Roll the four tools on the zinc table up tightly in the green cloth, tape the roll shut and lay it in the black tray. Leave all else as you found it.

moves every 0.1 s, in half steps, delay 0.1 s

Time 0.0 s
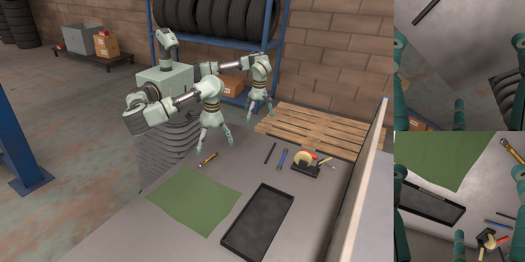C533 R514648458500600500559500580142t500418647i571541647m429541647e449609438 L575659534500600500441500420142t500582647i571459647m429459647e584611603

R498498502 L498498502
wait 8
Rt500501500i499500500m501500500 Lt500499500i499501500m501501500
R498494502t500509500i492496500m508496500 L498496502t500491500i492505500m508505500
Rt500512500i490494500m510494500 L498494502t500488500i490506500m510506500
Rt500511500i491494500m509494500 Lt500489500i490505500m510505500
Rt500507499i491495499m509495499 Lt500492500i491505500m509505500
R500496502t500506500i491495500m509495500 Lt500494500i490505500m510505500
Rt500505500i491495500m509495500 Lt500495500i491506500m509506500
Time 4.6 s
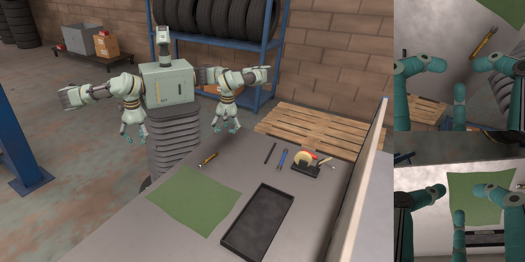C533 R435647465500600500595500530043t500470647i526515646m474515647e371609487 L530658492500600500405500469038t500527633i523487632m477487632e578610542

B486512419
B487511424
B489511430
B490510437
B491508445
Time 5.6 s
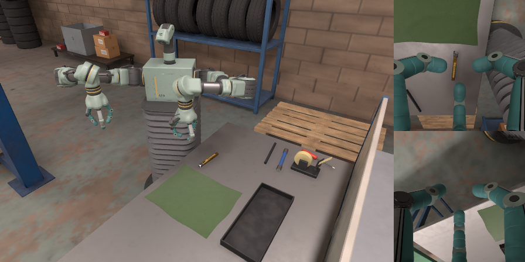C533 R391647497500600500599500488043t500470647i526515646m474515647e342609543 L487658482500600500401500512038t500527633i523487632m477487632e552610507

hold
hold
hold
hold
L528508514500502500500
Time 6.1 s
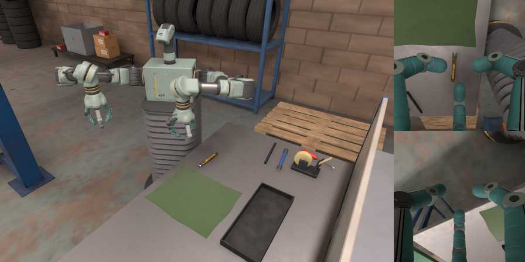C533 R390648498500600500599500486043t500470647i526515646m474515647e341609545 L486658481500600500401500514038t500527633i523487632m477487632e551610506

L558520523500506500500
L601536536500510500500
L629546546500512500500
L647552552500512500500
L655554555500514500500
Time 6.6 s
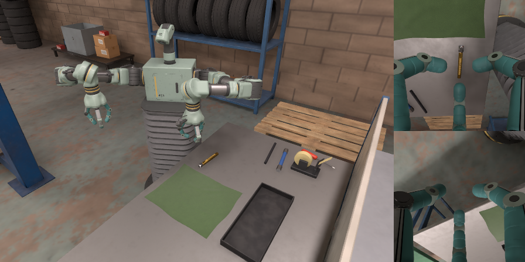C533 R389647498500600500599500486043t500470647i526515646m474515647e341609545 L499663486500600500402500518038t500527633i523487632m477487632e564614512

L655556557500514500500
L653556557500514500500
L651556557500514500500
L653554555500514500500
L653554555500516500500
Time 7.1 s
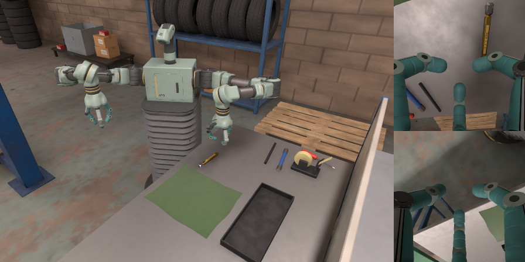C533 R390647499500600500599500486043t500470647i526515646m474515647e341609545 L531675497500600500404500528038t500527633i523487632m477487632e590622536

L653556557500514498500
L653556557500514498500
L653556557500514498500
L651554555500516498500
L651554555500516498500
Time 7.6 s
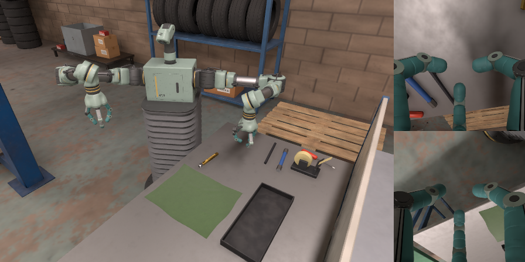C533 R390647499500600500599500486043t500470647i526515647m474515647e341609545 L564687509499600500407500538038t500527633i523487632m477487632e605630566

L649554555500514498500
L645552554500514500500e504512588
L625544546500512500500e501510566
L599534536500510498500e499512542
L558518523500506498500e500502522
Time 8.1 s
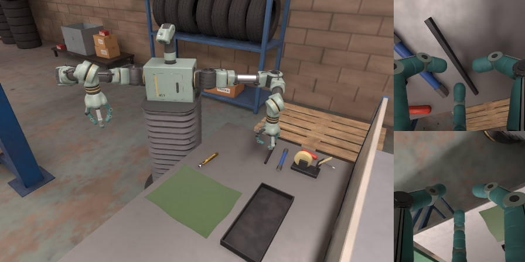C533 R390647499500600500599500486043t500470647i526515647m474515647e341609545 L595699519499600500412499547038t500527633i523487632m477487632e607634589

L526508512e500498506
Le500498498
hold
hold
L498496502
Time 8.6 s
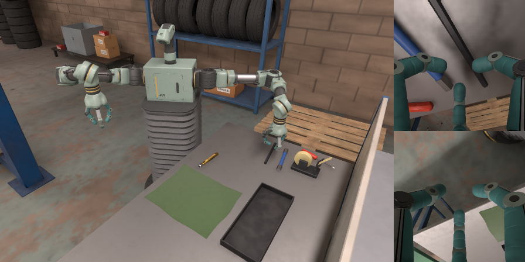C533 R390647498500600500599500486043t500470647i526515646m474515647e341609545 L603702522500600500413500550038t500527633i523487632m477487632e607634592

hold
hold
L496496502
L496494500
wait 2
L498496502
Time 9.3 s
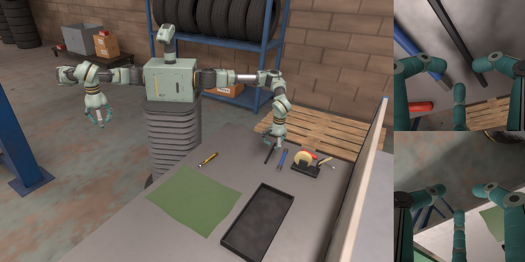C533 R390647498500600500599500486043t500470647i526515646m474515647e341609545 L602702522500600500413500550038t500527633i523487632m477487632e607634592

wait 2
L496514506
L494532508500498500500
L492546508
L494546506
L496542504
L498536504
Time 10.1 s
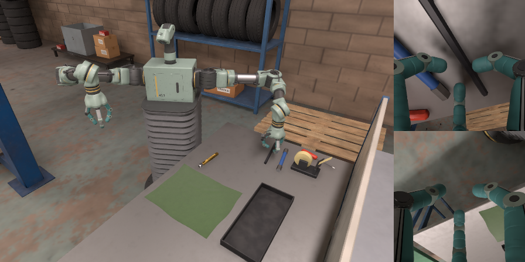C533 R390647498500600500599500486043t500470647i526515647m474515647e341609545 L601708523500600500413500549038t500527633i523487632m477487632e607634591

L498524502
hold
hold
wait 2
L498500502
L498504502
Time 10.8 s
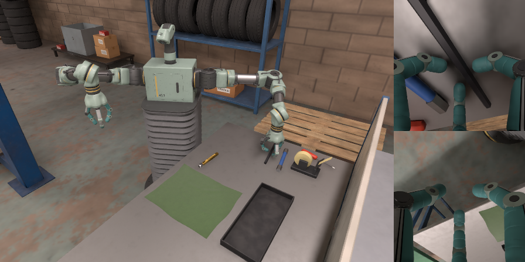C533 R390647498500600500599500486043t500470647i526515647m474515647e341609545 L601714523500600500413500549038t500527633i523487632m477487632e607635590

L498508502
L500508502
L500508502
L498496502
Li501499501m500499501
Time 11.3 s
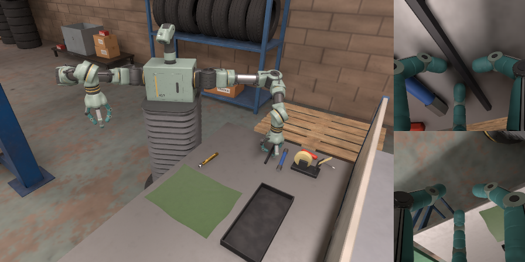C533 R390647499500600500599500486043t500470647i526515647m474515647e341609545 L601715523500600500413500549038t500527632i523487632m477487632e607635590

hold
hold
hold
hold
L500498502t500495500i496502500m504503500
hold
